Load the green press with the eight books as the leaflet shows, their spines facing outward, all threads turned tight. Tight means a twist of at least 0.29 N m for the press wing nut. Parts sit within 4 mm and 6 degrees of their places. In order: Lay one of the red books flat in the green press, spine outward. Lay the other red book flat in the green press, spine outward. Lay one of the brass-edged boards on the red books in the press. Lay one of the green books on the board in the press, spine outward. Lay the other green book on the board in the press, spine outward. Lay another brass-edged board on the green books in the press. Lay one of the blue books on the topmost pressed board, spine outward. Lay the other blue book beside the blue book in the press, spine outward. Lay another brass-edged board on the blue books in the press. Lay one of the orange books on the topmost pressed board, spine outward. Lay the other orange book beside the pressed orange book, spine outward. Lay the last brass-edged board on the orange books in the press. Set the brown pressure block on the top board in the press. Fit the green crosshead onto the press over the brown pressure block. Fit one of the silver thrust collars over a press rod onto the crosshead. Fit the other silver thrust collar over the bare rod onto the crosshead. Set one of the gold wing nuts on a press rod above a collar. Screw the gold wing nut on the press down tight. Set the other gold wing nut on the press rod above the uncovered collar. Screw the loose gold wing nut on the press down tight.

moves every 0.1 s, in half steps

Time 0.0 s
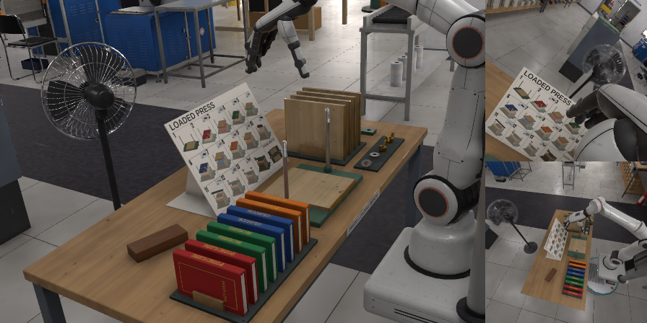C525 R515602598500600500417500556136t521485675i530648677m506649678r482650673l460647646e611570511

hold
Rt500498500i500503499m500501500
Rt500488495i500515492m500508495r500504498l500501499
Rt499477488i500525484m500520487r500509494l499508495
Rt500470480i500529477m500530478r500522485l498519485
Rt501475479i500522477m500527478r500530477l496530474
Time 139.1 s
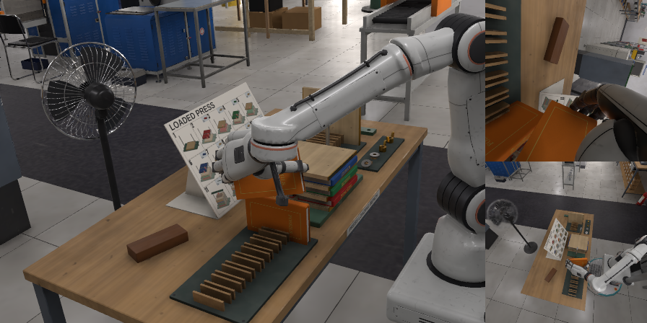C525 R503647536541551576409522534136t523472668i530662669m506662670r483663665l460652643e602571506

R497412518469484495500
R493412522468484496500
R490416530468484496500
R490420537470484497500
R489430552470484497500
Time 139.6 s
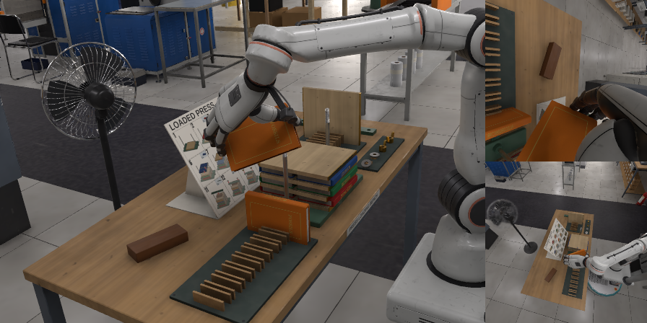C525 R500624543532572562407535508136t523472668i530662669m506662670r483663665l460652643e612570510

R489442566470484497500
R490464577470484497500
R495480584471482499500t495531507i499477507r501495502
R503494590471482499500
R510504587473482500500
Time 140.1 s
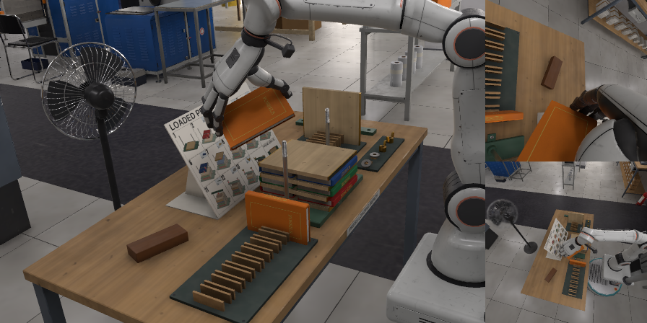C525 R497618562526585546408537484136t522472668i530662669m506662670r483663665l460652643e607570513

R516514586471482499500
R521520583471482499500
R527524582471480499500
R529528579474480498500
R533532574474482498500
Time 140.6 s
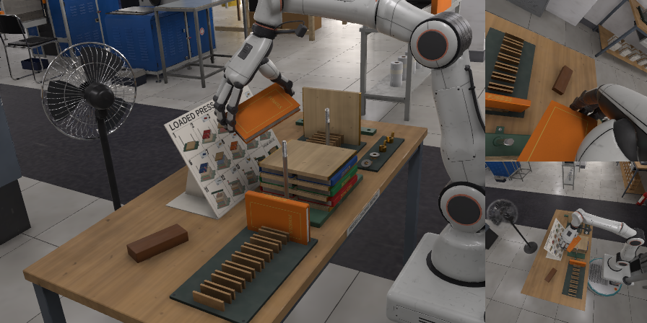C525 R503625585519596523415528455136t521472668i530662669m506662670r483663665l460652643e597573524

R536536569472480497500
R539540569472478497500
R536544562474480495500
R538550556474480495500
R539556549474478495500
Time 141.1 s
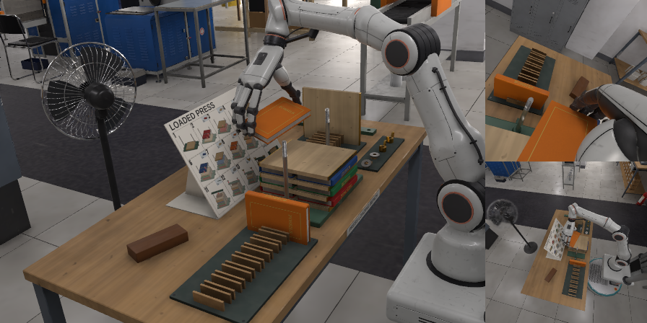C525 R513638601517599501427513433136t521472668i530662669m506662670r483663665l460652643e588581544

R538562543474476495500
R534566538474476495500t498531508i499478507r501494502
R529568529475478494500
R523566519478480493500
R514558508485486494500
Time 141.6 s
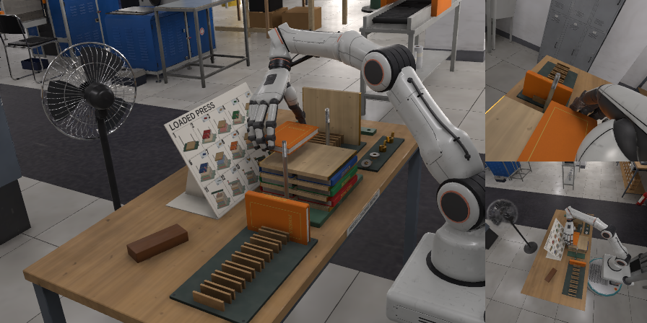C525 R521655609519596482443496418136t521471668i530662670m506662670r483663665l460652643e580596563

R507542500492494494500
R502522497498498496500
hold
hold
Rt499532508i499479507m499486503
hold
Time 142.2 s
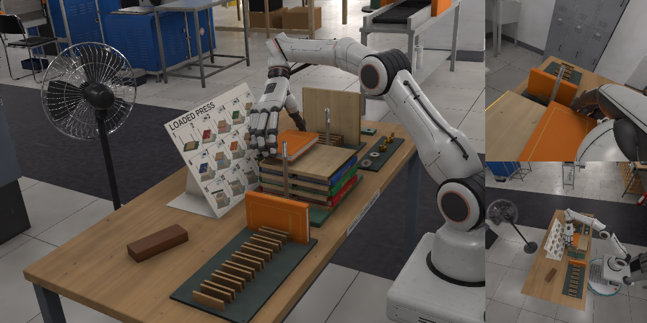C525 R521660609522596480444496417136t521471668i530662670m505662671r482663665l460652643e579599565

hold
R501498496
hold
hold
R502496497t500531508r501494502
hold
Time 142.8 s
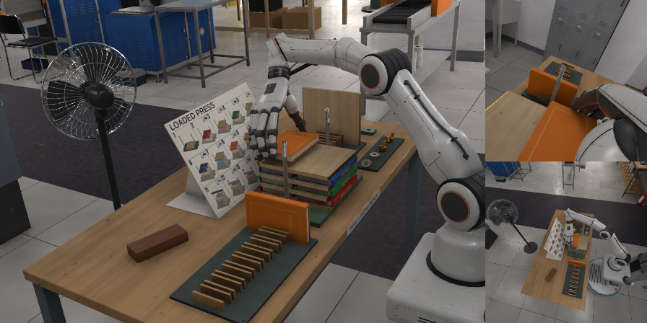C525 R521660609522596481445496417136t521471668i530662670m505662671r482663665l460652643e579599565

hold
R498506499500498500500
R497514500498496499500
R498516499
R501512498
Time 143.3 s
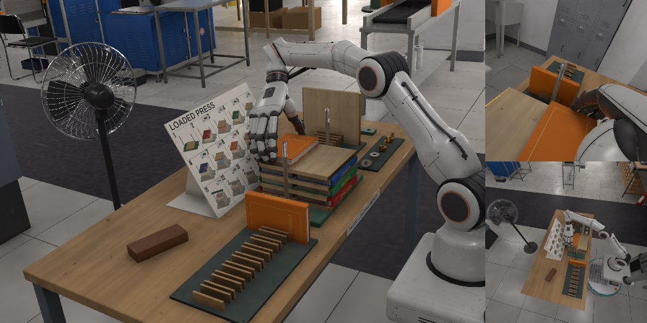C525 R521663609523595480446495416136t522471668i530662670m505662671r482662665l460652643e578601566

R501504498
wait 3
R501498498t502518507i500490504m500493502r500497501
Rt499500500i500500501m500500501r500500501
Rt499499499i500501499m500501499r500501499l500501499
Rt501499499i500502498m500502498r500502498l500502499
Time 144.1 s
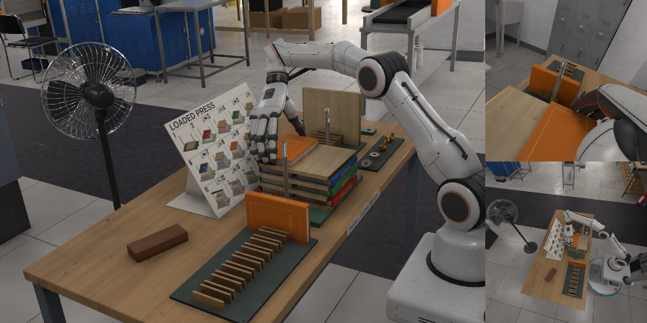C525 R521664609523595480446496416136t523469667i530664669m505663671r482663665l460652643e578601566

Rt500499499i500502498m500502498r500502497l500503498
Rt501498499i500503498m500503498r500503497l500503498
Rt498492495i500508493m500507493r500509493l500510492
Rt497489491i500512489m500510490r501509492l499515487
Rt498493492i500508491m500509491r500509493
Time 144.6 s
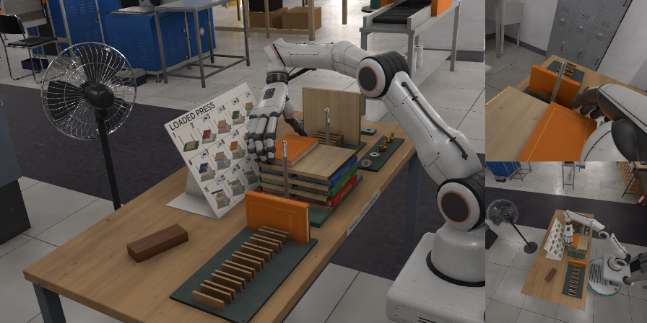C525 R521664609523595480446495416136t522460662i530672662m505671663r482672657l460663634e578601566

Rt500498496l498508492
Rt500500499i500500499l499504496
hold
hold
hold
R502480504
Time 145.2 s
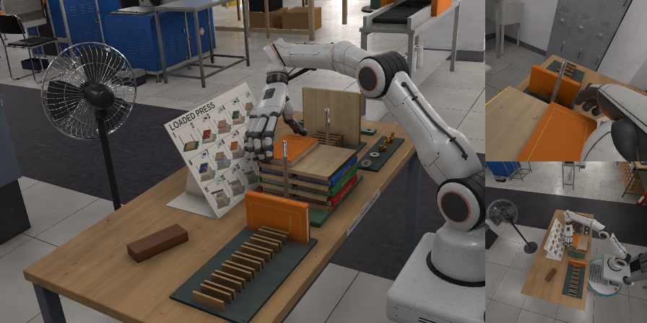C525 R521664609523595480446495416136t521457657i530675657m505676658r482676653l458672625e578601566

R500460507502500501500
R494448501507506500500
R490444490513512500500
R485444479523516499500
R479450472529520501500
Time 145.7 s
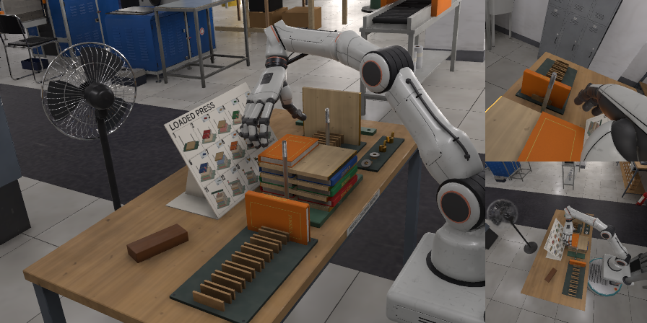C525 R519651609522597488440504420136t521457657i530675657m505676658r482676653l458672625e580595561

R473454465530522503500
R472458464532522501500
R470462460532520501500
R469464455532520504500
R473466453532520504500
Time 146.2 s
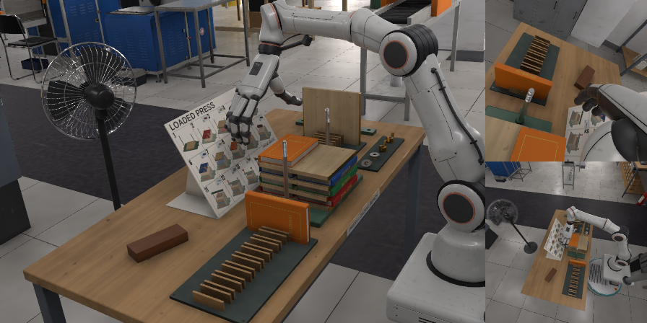C525 R511642601523597509426524436136t521457657i530675657m505676658r482676653l458672625e587580541

R471468451532520504500
R471472449532520504500
R470476446532518504500
R471478441534518505500
R471482439534518505500
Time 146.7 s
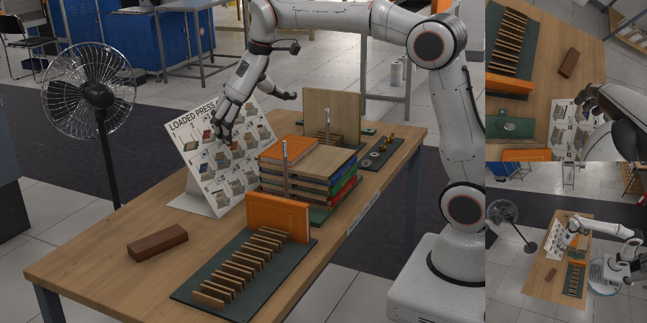C525 R502634587527590535415540465136t521457657i530675657m505676658r482676653l458672625e596573523

R472486437532516504500
R471492434532516504500
R474500431532516504500
R476506428532516504500
R480516426534516505500
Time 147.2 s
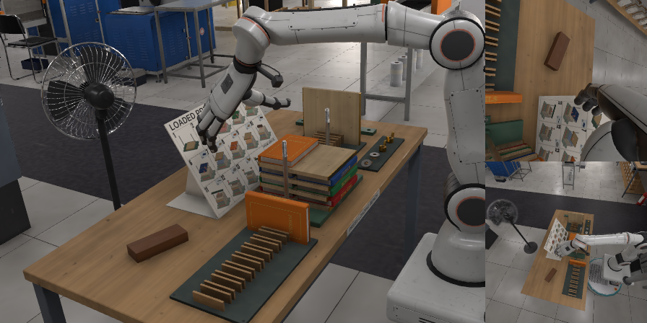C525 R495632573533578554411544491136t521457657i530675657m505676658r482676653l458672625e601571514

R483524425534514505500
R489534424534514505500
R493544425532514507500
R499554430532514507500
R508562436531514508500
